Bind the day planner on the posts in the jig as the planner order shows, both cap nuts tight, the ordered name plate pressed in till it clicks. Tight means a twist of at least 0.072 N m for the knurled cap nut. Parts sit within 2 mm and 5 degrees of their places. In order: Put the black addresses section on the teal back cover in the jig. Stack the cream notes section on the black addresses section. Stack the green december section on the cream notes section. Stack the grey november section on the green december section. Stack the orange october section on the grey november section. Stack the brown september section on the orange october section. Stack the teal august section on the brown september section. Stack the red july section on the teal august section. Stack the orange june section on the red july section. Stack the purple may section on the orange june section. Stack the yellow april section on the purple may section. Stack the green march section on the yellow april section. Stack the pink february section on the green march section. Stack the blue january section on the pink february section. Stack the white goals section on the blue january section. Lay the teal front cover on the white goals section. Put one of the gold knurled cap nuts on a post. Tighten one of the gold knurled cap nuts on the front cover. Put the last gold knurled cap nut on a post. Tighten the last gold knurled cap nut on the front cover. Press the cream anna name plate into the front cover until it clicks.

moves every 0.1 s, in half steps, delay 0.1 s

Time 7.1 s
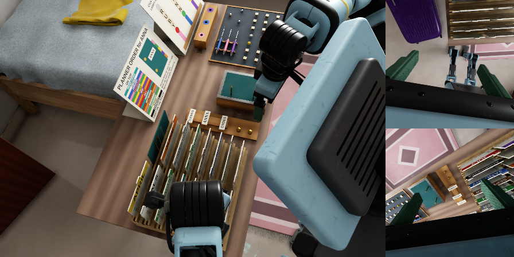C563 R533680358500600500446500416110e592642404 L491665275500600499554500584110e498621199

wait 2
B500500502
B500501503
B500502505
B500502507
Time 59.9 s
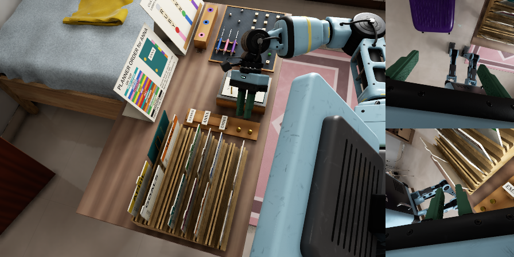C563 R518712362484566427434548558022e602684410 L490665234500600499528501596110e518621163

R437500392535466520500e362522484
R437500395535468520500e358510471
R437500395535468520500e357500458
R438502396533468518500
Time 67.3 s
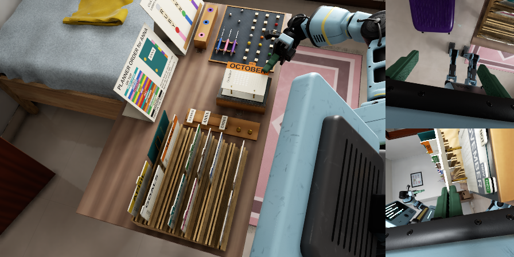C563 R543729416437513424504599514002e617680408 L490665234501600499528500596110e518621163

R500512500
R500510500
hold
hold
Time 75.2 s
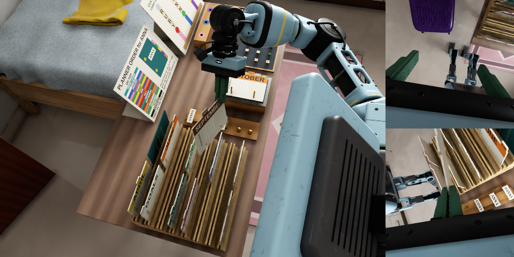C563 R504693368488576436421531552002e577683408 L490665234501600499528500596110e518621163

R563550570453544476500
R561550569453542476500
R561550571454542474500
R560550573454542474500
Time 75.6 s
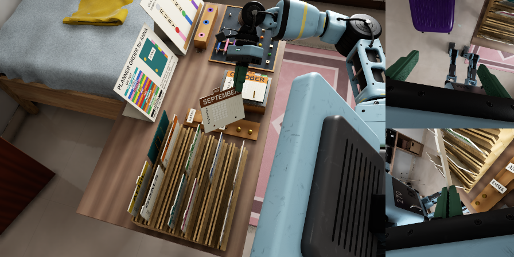C563 R517704383476553419448564557002e602684410 L490665234501600500528500596110e518621163

R560550576454544474500
R561546577454544474500
R562540579453544476500
R562534579454542477500
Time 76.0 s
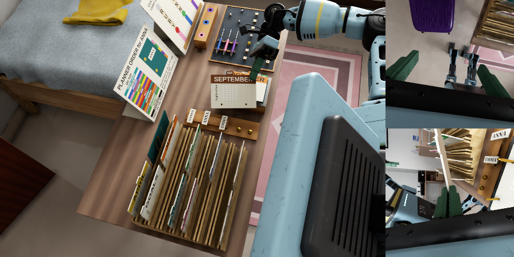C563 R530714399457531415480588542002e616678408 L490665234501600500528500596110e518621163

R558530577457538477500e521496494
R546530561467530482500
R531532542478520488500
R516528520488510493500
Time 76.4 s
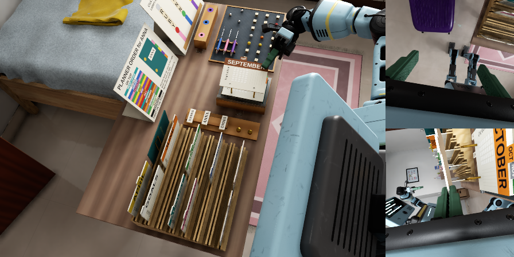C563 R541721414438515423502598518002e621676407 L490665234501600499528500596110e518621163

R505520506
R500510500
hold
hold
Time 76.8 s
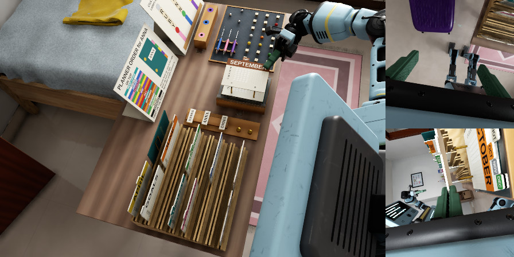C563 R543724416437514424504599515002e620678407 L490665234501600499528500596110e518621163

R500506500
R500512500
R499518499
R499520499
R500518500
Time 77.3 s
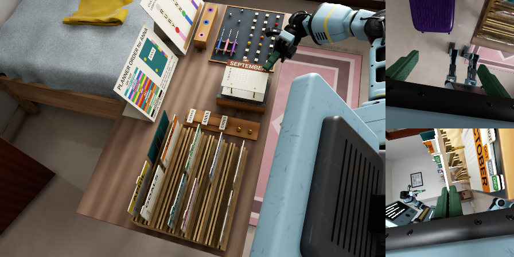C563 R543726416437514424504599515002e619679407 L490665234501600499528500596110e518621163

R500516500
R500516500
R500514500
R500512500
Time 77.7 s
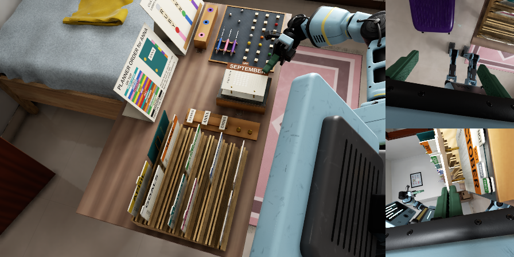C563 R543730416437514424504599515002e617681408 L490665234501600499528500596110e518621163

R500510500
hold
hold
hold
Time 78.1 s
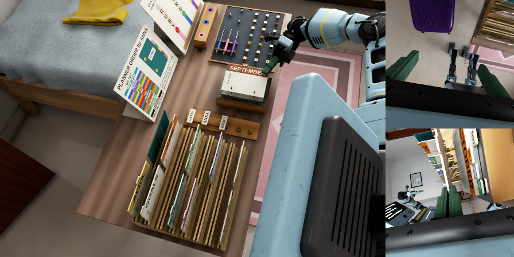C563 R543732416437514424504599515002e617682408 L490665234501600499528500596110e518621163

R500504500
R500512500
R500522500
R499526499
R499522499
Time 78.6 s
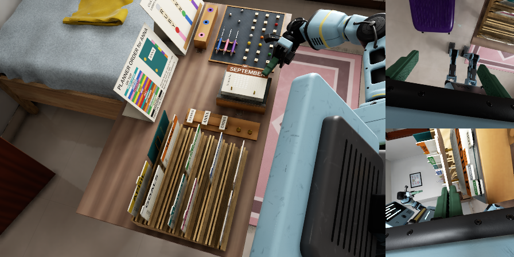C563 R543735416437514424504599515002e616683408 L490665234501600499528500596110e518621163

R500516500500500500511
R501508499503500500500
R501500499507500499500
hold
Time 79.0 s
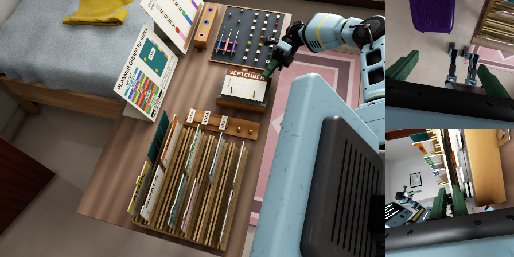C563 R543738416437514424504599515013e614685408 L490665234501600499528500596110e518621163

R500498500
hold
hold
R507500507
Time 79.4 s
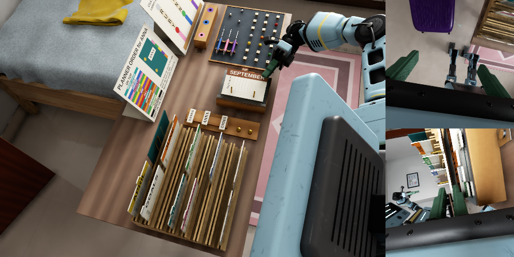C563 R543738416437516424505598517013e615684408 L490665234501600499528500596110e518621163

R515500516
R526500531
R533494538
R529476534506494503500
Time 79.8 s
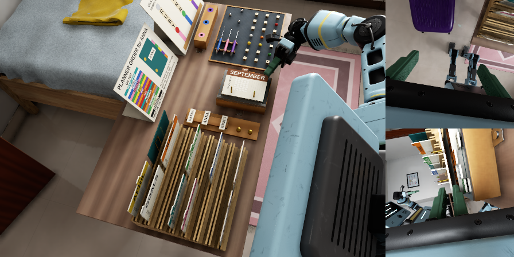C563 R546738419437517424505598518013e614685408 L490665234501600499528500596110e518621163

R519454518512488507509
R498434489522480512500
R476424460528474515500
R455432435532470517500
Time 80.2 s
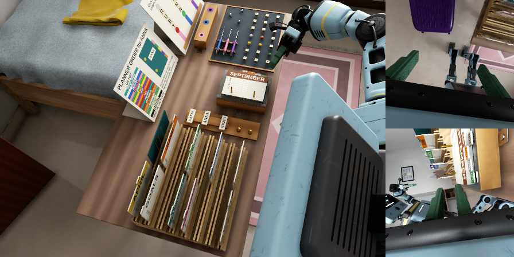C563 R549729423442520421498596526022e616682408 L490665234501600499528500596110e518621163

R443448419532468517500
R435458410532468517500
R432462407532470517500
R432464404532470517500
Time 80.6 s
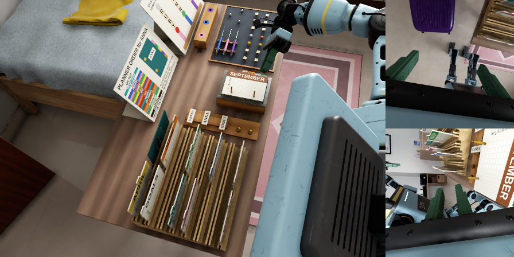C563 R538717406458534416478586545022e619676407 L490665234501600499528501596110e518621163

R432464404531470518500
R431466406531470518500
R430468407532470517500
R430476407532470517500e420532511
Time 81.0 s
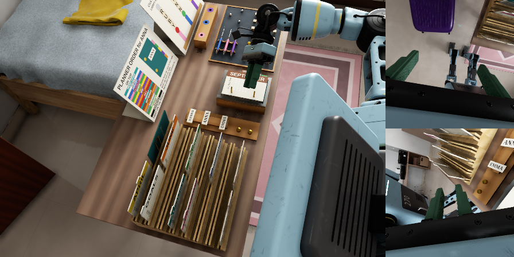C563 R524710386472549418456570557022e612680409 L490665234501600499528501596110e518621163

R428486406531470518500
R427492404531470518500
R427500404532470517500
R427500404532470517500
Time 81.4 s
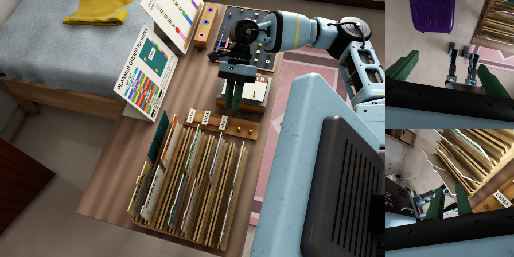C563 R509706366483565426435549558022e593687410 L490665234500600499528501596110e518621163

R427500404532470517500e378506475
R425500406532470517500e377494465
R425500406532470517500
R425502406532470517500
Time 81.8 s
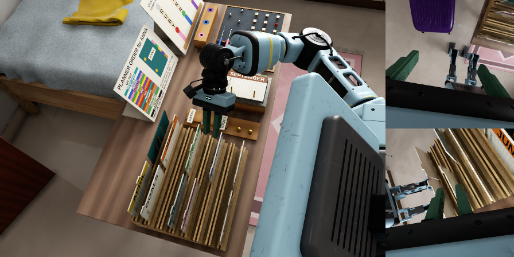C563 R493706345489579440418527550022e566689404 L490665234500600499528501596110e518621163

R425502408531470518500
R433504420528474515500
R447508435522480512500
R467512459514486509500
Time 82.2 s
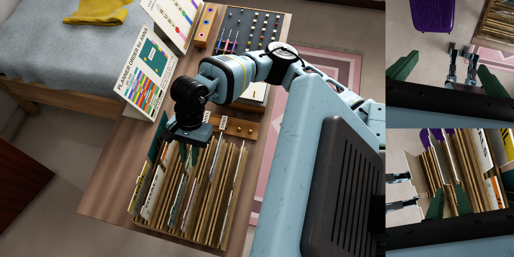C563 R477707326490590457406507534022e541685390 L490665234501600499528501596110e518621163

R484512482507492504500
R495506494503498503500
hold
R500500500
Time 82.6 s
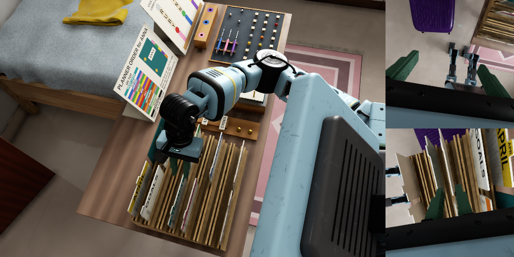C563 R472709320490592463404500528022e535684384 L490665234500600499528501596110e518621163

hold
R500502500
R499508501
R500518503
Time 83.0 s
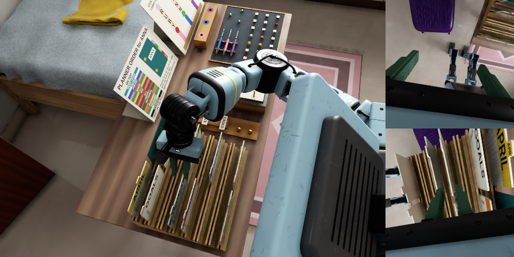C563 R472709320489592463404500528022e536684384 L490665234501600499528500596110e518621163

R500532503
R499542501
R499546501
R500544500
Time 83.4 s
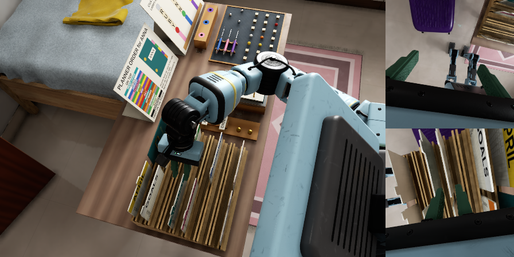C563 R472716321489592463404500528022e536687385 L490665234501600499528500596110e518621163

R500532500
R500522500
R500510500
hold
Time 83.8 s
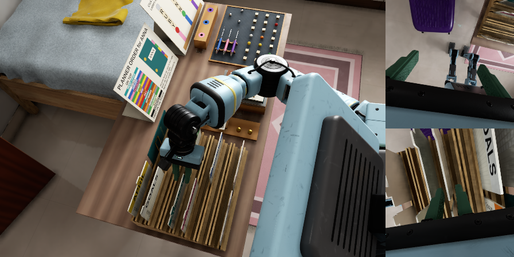C563 R472722321489592463404500528022e537691385 L490665234501600499528500596110e518621163

hold
R500500500499500499478
hold
R500500500500500500500
hold
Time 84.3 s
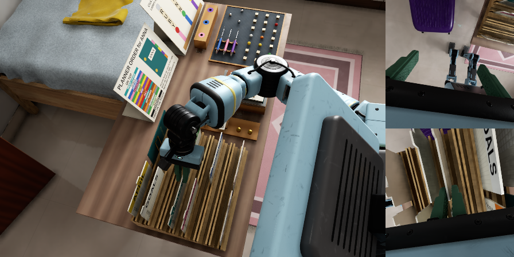C563 R472723321490592462404501528003e537691385 L490665234501600499528500596110e518621163

R500492500
R500478500
R500458500
R500436500
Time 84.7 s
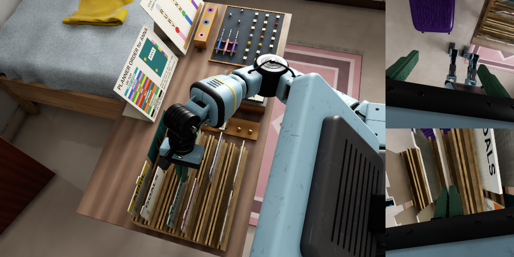C563 R472721321489592462404500528002e537690385 L490665234501600499528500596110e518621163

R500432500
R500446500
R500468500
R500486500
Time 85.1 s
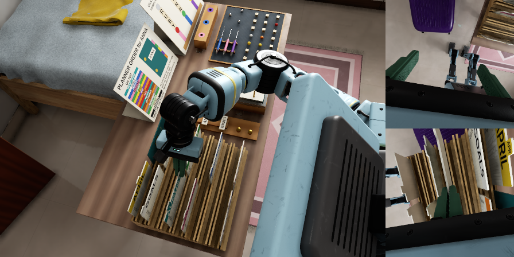C563 R472708321489592462404500528002e535684384 L490665234500600499528500596110e518621163

hold
hold
R501484501499502499500e503488503
R503462503494504497500e503480503
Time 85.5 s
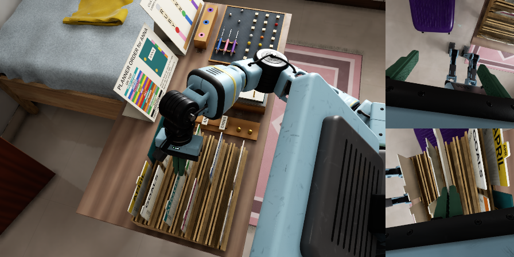C563 R472706321489592462404500528002e535683384 L490665234501600499528500596110e518621163

R505430506490508495500e503468503
R511408512485514492500
R519404520479520489500
R530420532474524486500
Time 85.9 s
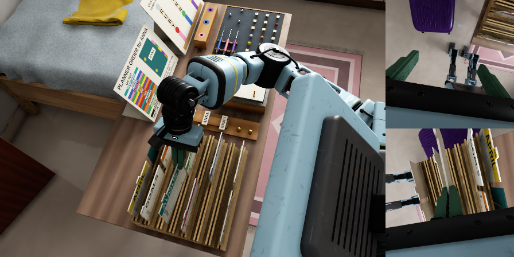C563 R473693322490590457406506534002e536677385 L490665234501600499528500596110e518621163

R542458551471526483500
R556494568468528483500
R564522580467530482500
R566534586465532480500
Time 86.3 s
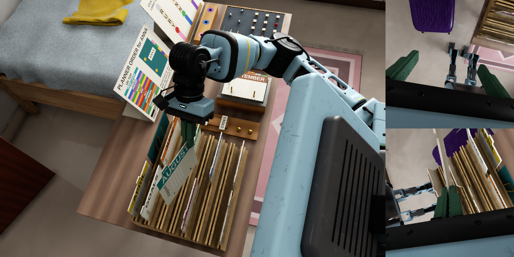C563 R482683332489580441416524548002e546679394 L490665234501600500528500596110e518621163

R568540587465532480500
R568540587465530480500
R569540589465530480500e639512534
R568540590465532483500
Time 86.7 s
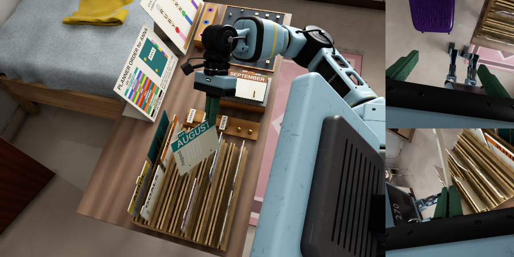C563 R497691351484565426434549557002e573688407 L490665234501600500528500596110e518621163

R566540591465532483500
R565540590467532482500
R565540590465532480500
R566540591467530482500
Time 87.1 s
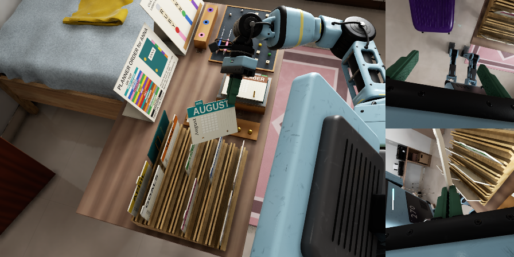C563 R511699370472547416456571555002e602685410 L490665234501600500528500596110e518621163

R565540593467530482500
R565542593467532482500
R565542593465532480500
R565542593467530482500
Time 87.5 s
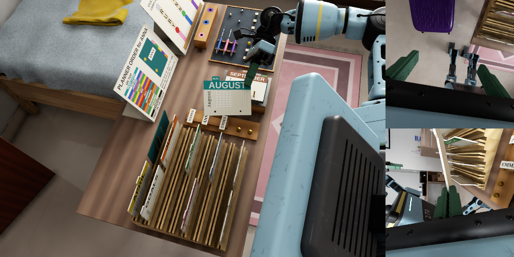C563 R525708390457530415478588542002e618676408 L490665234501600500528500596110e518621163

R563544591468530483500e516502496
R558546585468528483500e504510499
R546544567475522488500e494512503
R530544543483514491500e490516504
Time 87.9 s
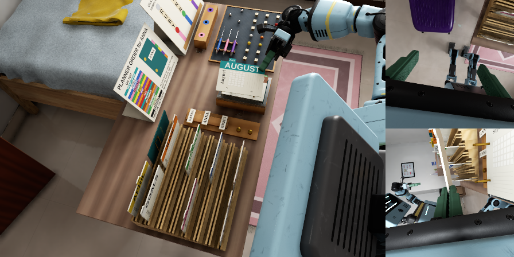C563 R538717410441517421498598522002e621674406 L490665234501600499528500596110e518621163

R513534520492506494500
R504522504
R500512500
hold
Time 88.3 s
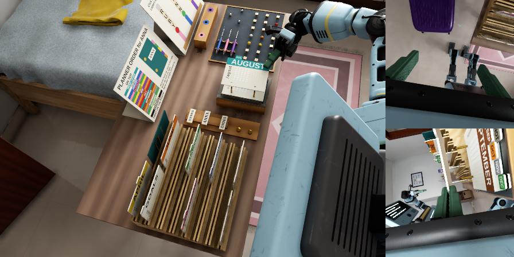C563 R543724416437514424504599514002e619677407 L490665234500600499528500596110e518621163

hold
hold
R500504500
R501510499500502500500
R501516499
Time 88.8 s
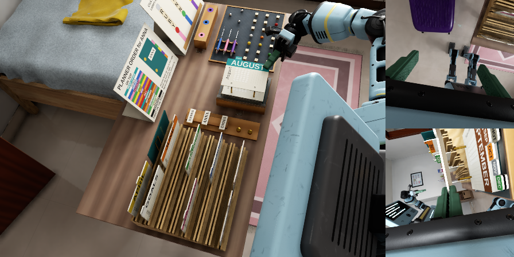C563 R543725416437514424504599515002e619678407 L490665234501600499528500596110e518621163

R501518499
R500520500
R500518500
R500516500
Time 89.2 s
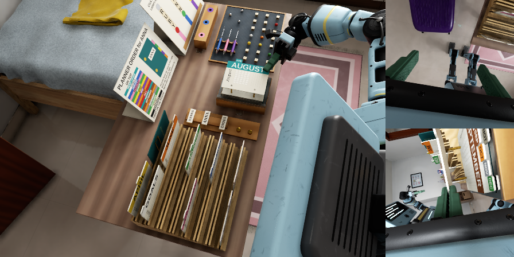C563 R543728416436514424504599515002e618679407 L490665234501600499528500596110e518621163

R500514500
R500510500
R500508500
hold
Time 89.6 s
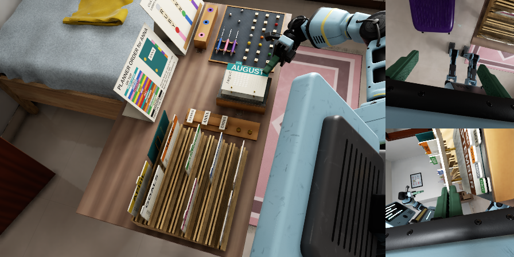C563 R543731416436514424504599515002e617681408 L490665234501600499528500596110e518621163

hold
hold
R500510500
R500520500
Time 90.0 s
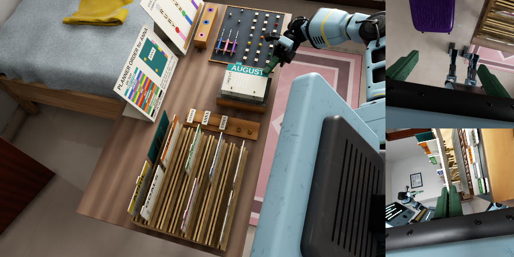C563 R543732416436514424504599515002e617681408 L490665234501600499528500596110e518621163

R500526500
R500524500500500500511
R501514499503500500500
R501502499504500499500
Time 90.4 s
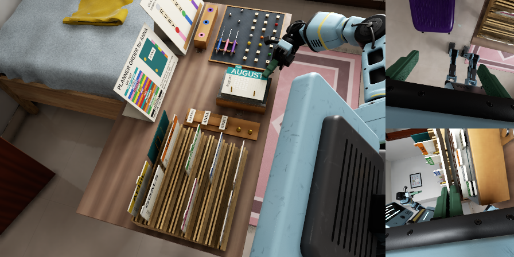C563 R543737416436514424504599515010e615684408 L490665234501600499528500596110e518621163

R500496500504500499500
hold
R500500500
hold
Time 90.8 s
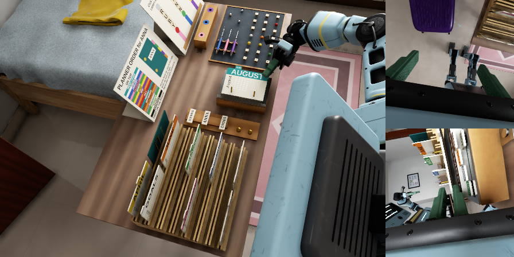C563 R543737416436516424505598517013e616683408 L490665234501600499528500596110e518621163

hold
hold
R507500507
R515500519
R527498532
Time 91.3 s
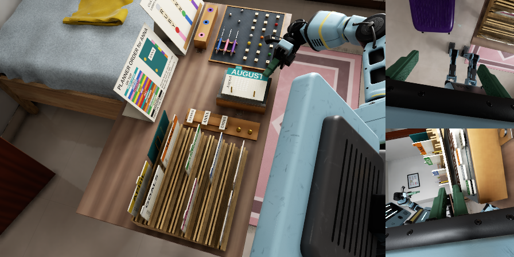C563 R544737417436516425505598517013e616683408 L490665234501600499528500596110e518621163

R536492538504498502500
R532472531512488507500
R521452511522478512509
R502436479535468517500
